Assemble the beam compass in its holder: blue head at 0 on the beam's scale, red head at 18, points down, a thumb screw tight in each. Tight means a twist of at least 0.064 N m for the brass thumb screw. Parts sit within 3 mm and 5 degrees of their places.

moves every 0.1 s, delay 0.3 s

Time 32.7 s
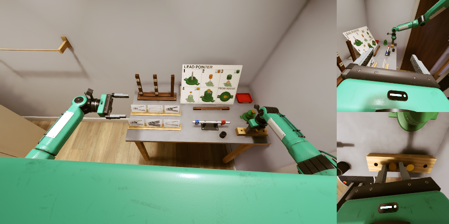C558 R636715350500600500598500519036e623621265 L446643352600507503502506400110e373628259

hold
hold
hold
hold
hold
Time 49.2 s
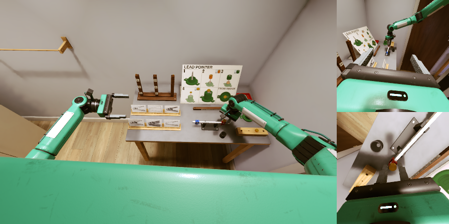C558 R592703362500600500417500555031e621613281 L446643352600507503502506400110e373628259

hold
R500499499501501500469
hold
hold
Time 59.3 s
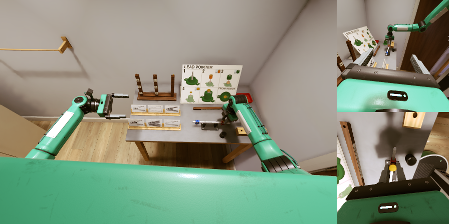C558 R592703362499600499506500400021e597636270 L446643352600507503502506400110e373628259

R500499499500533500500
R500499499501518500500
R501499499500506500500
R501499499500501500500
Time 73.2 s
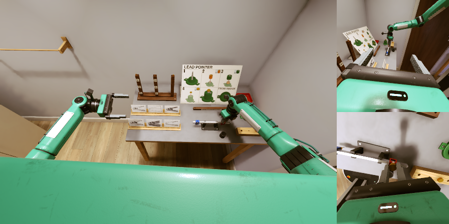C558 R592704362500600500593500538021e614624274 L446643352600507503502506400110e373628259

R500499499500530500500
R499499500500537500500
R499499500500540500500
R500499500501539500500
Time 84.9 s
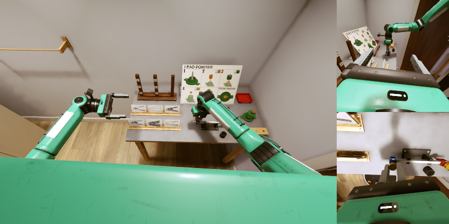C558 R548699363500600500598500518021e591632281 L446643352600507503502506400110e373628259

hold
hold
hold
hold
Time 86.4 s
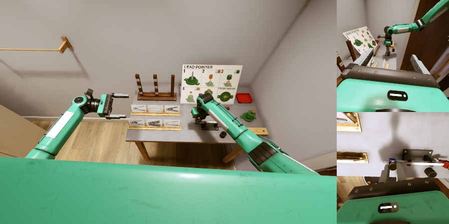C558 R548702363500600500599500516021e590633281 L446643352600507503502506400110e373628259

R500500499501546500500
R500500499501547500500
R501500500500547500500
R501500500500547500500
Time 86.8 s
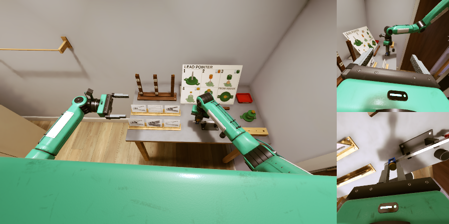C558 R548702363500600500589500455021e585636278 L446643352600507503502506400110e373628259

R501499500500547500500e482506495
R500499500501546500500
R500500500501546500500
R500499500500545500500
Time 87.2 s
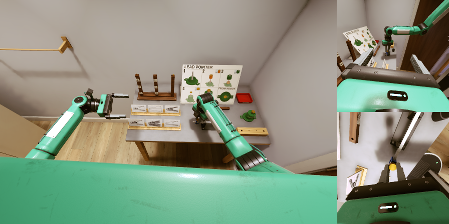C558 R548702363500600499539499408021e577640275 L446643352600507503502506400110e373628259

R501499499500538499500
R501500499500528499500e489501499
R501500499501516500500
hold
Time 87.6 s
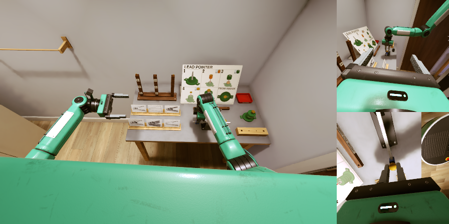C558 R548702364500600499476499403021e568642272 L446643352600507503502506400110e373628259

hold
hold
R501499499500500500510
hold
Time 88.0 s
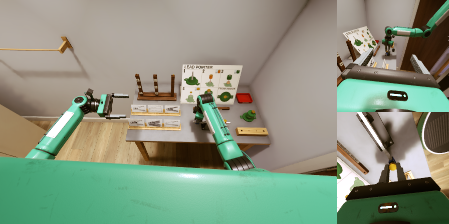C558 R548702364499600500462500407021e567643272 L446643352600507503502506400110e373628259

hold
hold
R501499499500498500500
R500500499500488500500
R500499499500476500500
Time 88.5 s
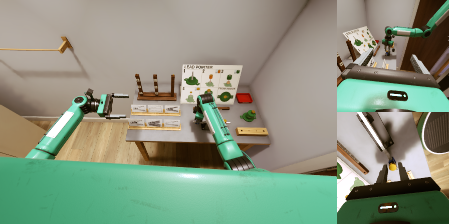C558 R548702364500600500462500407031e567643272 L446643352600507503502506400110e373628259

R501499499500463500500
R502499500500454500500
R502499500500450500500
R501499499500450501500e523490511
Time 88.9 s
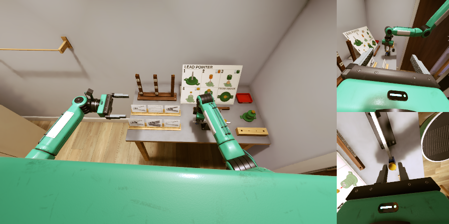C558 R548702364500600500487500401031e569642272 L446643352600507503502506400110e373628259

R501499499500449501500
R502499499500449500500
R501499499500450500500
R500499499500450501500
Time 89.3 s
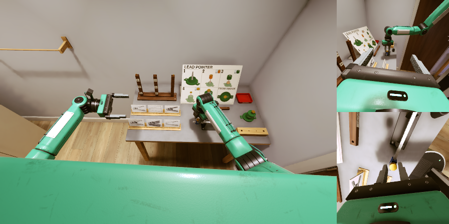C558 R548703364500600500565500424031e581638276 L446643352600507503502506400110e373628259

R501499499499449501500
R501499499500449500500
R501499499500449500500
R501499499500449500500
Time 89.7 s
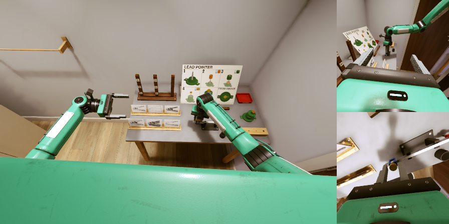C558 R548703364500600500598500480031e586635279 L446643352600507503502506400110e373628259

R500499499500450501500
R501499499500450501500
R501499499500449500500e511486513
R501499499500449500500
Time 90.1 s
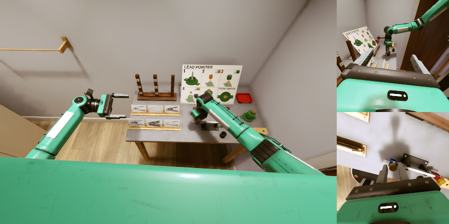C558 R548703364500600500579499561031e594629284 L446643352600507503502506400110e373628259

R500498499500449500500
R501499499500449500500
R501499499500449500500
R500499499500450501500
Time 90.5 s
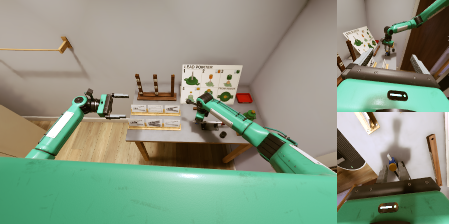C558 R548702364501600501514499599031e598624288 L446643352600507503502506400110e373628259

R500499499500450501500
R501499499500449500500
R501499499500449500500
R501499499500449500500
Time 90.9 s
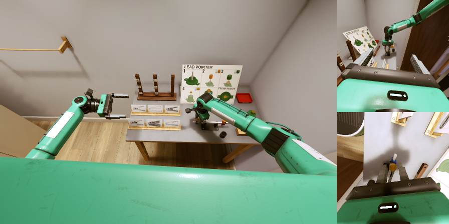C558 R548703364500600500442500582031e601619292 L446643352600507503502506400110e373628259

R501498499500449500500
R500499499500451501500
R500499499500459501500
R501499498500469500500
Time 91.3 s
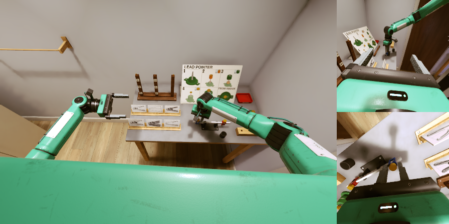C558 R548702363500600500402500518031e603614295 L446643352600507503502506400110e373628259

R501499499500483500500
hold
hold
hold
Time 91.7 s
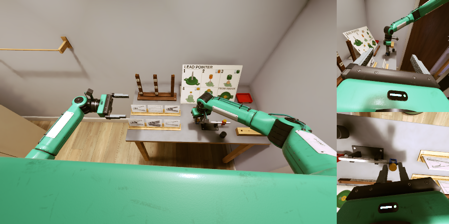C558 R548702363500600500404500472031e604612297 L446643352600507503502506400110e373628259

R501499499500500500469
hold
hold
hold
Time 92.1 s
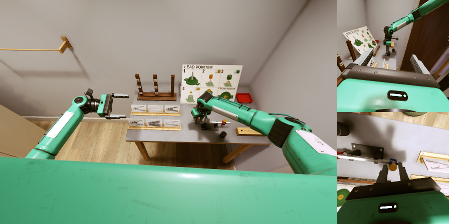C558 R548703363500600500404500472021e604612297 L446643352600507503502506400110e373628259

R500499499501506500500
R500499499501518500500
R500499499500531500500
R500499499500542500500e496506497
R501499499500548500500
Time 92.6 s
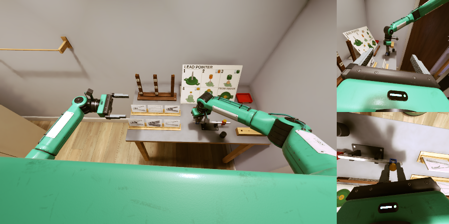C558 R548703363500600500403500475021e604612297 L446643352600507503502506400110e373628259

R501499499500550500500
R501499499500551500500
R500499499500551500500
R500499499500551500500
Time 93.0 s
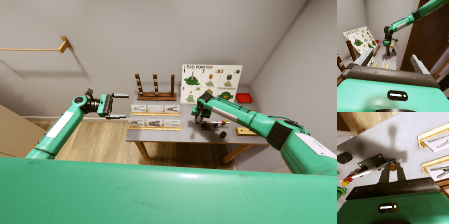C558 R548702363500600500405500532021e603615295 L446643352600507503502506400110e373628259

R500499499500551499500
R500499499500550499500
R500499499500550500500
R500500499500551500500
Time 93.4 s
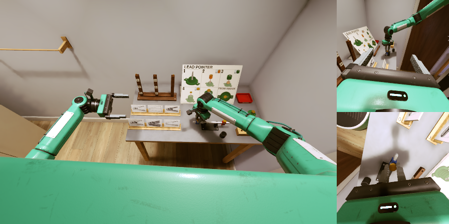C558 R548702364500600500463500593021e600621290 L446643352600507503502506400110e373628259

R501499499500551500500e491509494
R501499499500551500500
R501499499500551500500
R500500498500551500500
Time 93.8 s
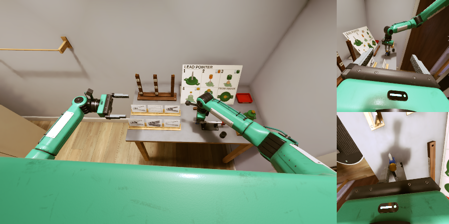C558 R548703364500600500537500593021e597626287 L446643352600507503502506400110e373628259

R500499499500551500500
R500499499500551500500
R501499499500551499500
R501499499500550499500
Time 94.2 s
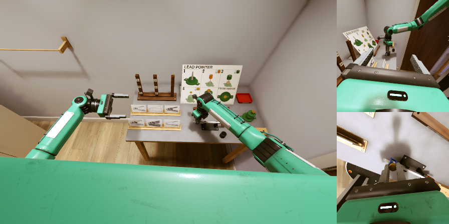C558 R548703363500600500591500541021e592631282 L446643352600507503502506400110e373628259

R500499499500550500500
R500499499501551500500e485509493
R501499499500551500500
R501499499500539500500
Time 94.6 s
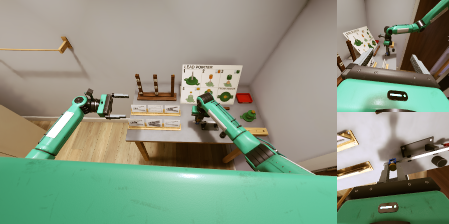C558 R548702364500600499597499476021e587635279 L446643352600507503502506400110e373628259

R500500498500519500500
R500499499
R501499499
R501499499500500500500
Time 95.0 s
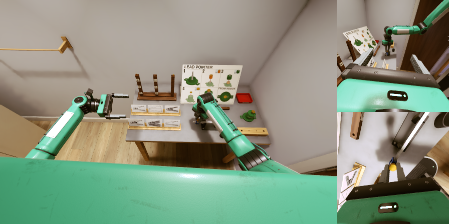C558 R548702364500600499557500418021e580639276 L446643352600507503502506400110e373628259

hold
hold
R501499499500521500500
R501499499500542500500
R500499499500550500500
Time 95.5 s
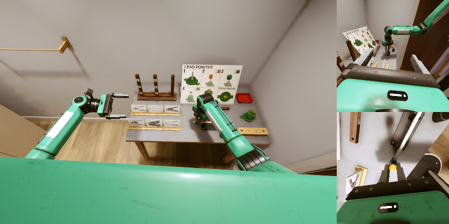C558 R548702364500600499555500417021e580639276 L446643352600507503502506400110e373628259

R500499499501549499500e479505495
R500499499500541499500
R501499499500531500500
R501499499500517500500
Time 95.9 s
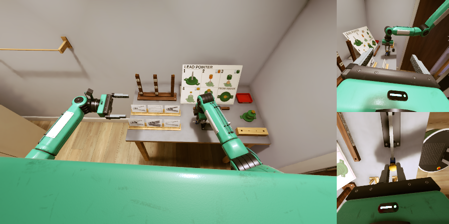C558 R548703364500600500491500400021e571642273 L446643352600507503502506400110e373628259

hold
hold
R501499499500500500511
hold
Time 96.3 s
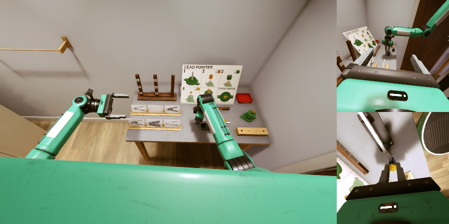C558 R548703364500600499463499407021e567643272 L446643352600507503502506400110e373628259

R500499499
hold
R501499499501498500500
R501499499501488500500
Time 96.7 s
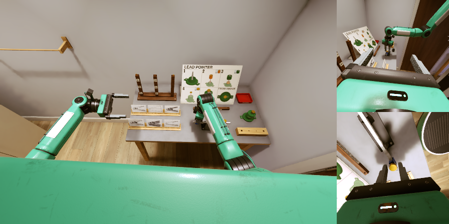C558 R548703364500600499462499407032e567643272 L446643352600507503502506400110e373628259

R501500499500475500500
R501499499500461500500
R501499499500451501500e524492510
R501499499500446501500
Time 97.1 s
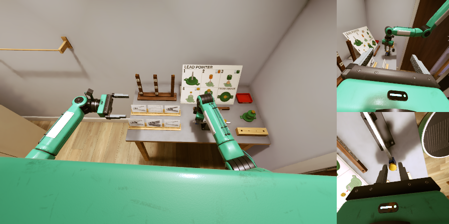C558 R548703364500600500480500402032e570642272 L446643352600507503502506400110e373628259

R502499499500445500500
R501499499500446500500
R500499499499446501500
R501499499499446501500
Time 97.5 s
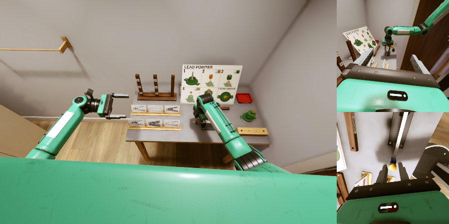C558 R548703364501600500555500416032e580639276 L446643352600507503502506400110e373628259

R502499499500446500500
R501499499500446501500
R500499499500446501500e516486514
R501499500500446500500
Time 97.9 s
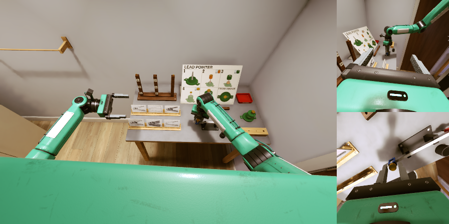C558 R548703364501600500598499482032e588634280 L446643352600507503502506400110e373628259

R501499499500445500500
R501499499500446501500
R500498499500446501500
R500499499500446500500
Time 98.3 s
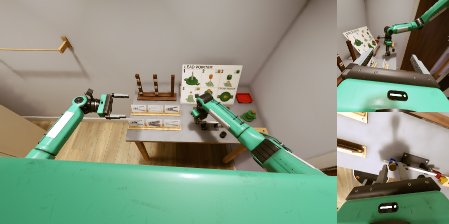C558 R548703363501600500580499560032e594629284 L446643352600507503502506400110e373628259

R500499499500446500500
R501499500500446500500
R501499499500445501500
R501499499500445501500
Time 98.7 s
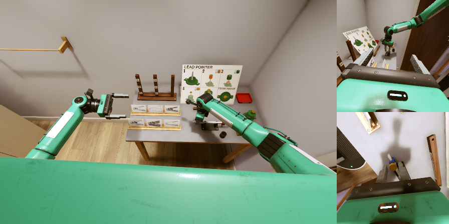C558 R548703363501600500522500598032e598625287 L446643352600507503502506400110e373628259

R501498499500446500500
R500499499500446500500
R500499499500447501500
R501499499500456501500
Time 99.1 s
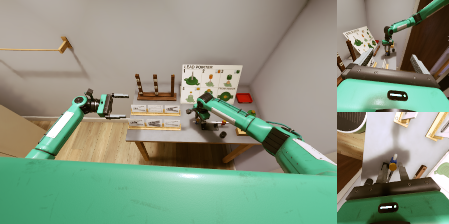C558 R548703364500600500436500576032e601618292 L446643352600507503502506400110e373628259

R501498499501467500500
R500499499500482500500
R500499499500494500500
hold
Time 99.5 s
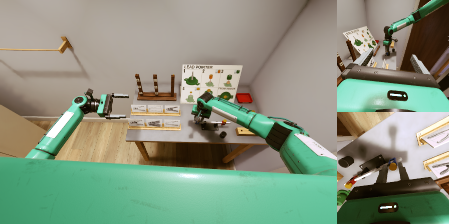C558 R548703363500600500402500521032e603615295 L446643352600507503502506400110e373628259

hold
R501499499500501500469
hold
hold
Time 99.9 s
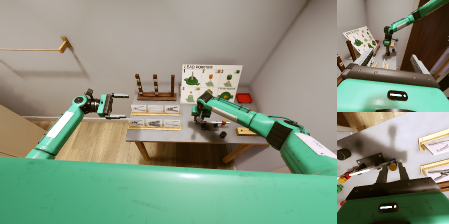C558 R548702363500600500401500516032e603614295 L446643352600507503502506400110e373628259

hold
R500499499500502501500
R500499499500512500500e499500501
R501499499500525500500
R501499499500539500500
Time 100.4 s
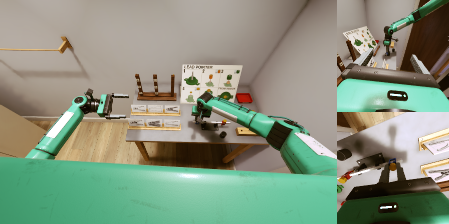C558 R548702363500600500401500516021e603614295 L446643352600507503502506400110e373628259

R501499499500549500500
R500499499500553500500
R500500499500554500500
R500500499500554499500
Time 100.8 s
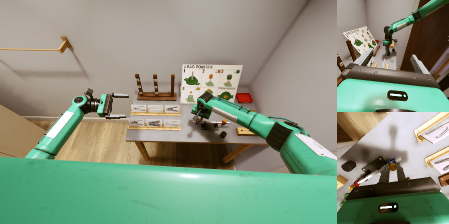C558 R548702363500600500418500558021e602617293 L446643352600507503502506400110e373628259

R500499499500555499500
R501499499500555500500
R501500499500554500500
R500500499500554500500e490510493
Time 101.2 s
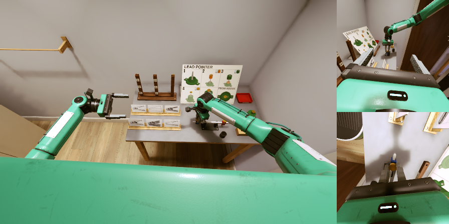C558 R548702364500600500485500599021e599622289 L446643352600507503502506400110e373628259

R500500499500554500500
R500500499500554500500
R500500499500555500500
R501500499500555500500
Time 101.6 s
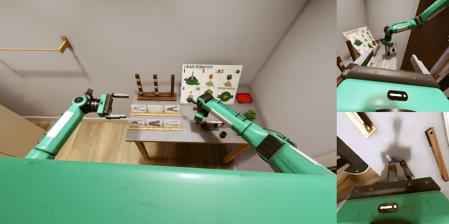C558 R548702364500600500562500578021e595627285 L446643352600507503502506400110e373628259

R500500498500554500500
R501500498500554500500
R500500499500554500500
R500500499500554500500e482508494
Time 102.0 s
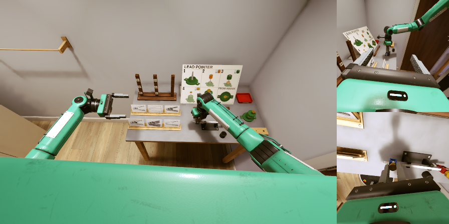C558 R548702364500600500600500508021e589633281 L446643352600507503502506400110e373628259

R500500499500554499500
R500500499500554500500
R500500499500554500500
R501500499500554500500
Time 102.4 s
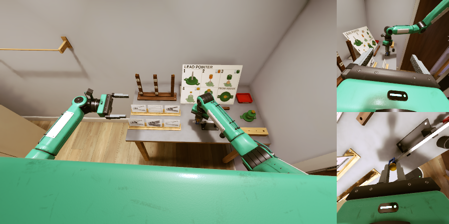C558 R548703364500600500574500433021e582638277 L446643352600507503502506400110e373628259

R501500499500553500500
R500500499500545500500e482505496
R500500499500533500500
R501499499500518500500
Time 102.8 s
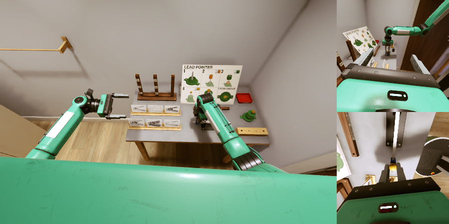C558 R548703364500600499503499400021e572642273 L446643352600507503502506400110e373628259

hold
R501500499
hold
R501500499501500500510
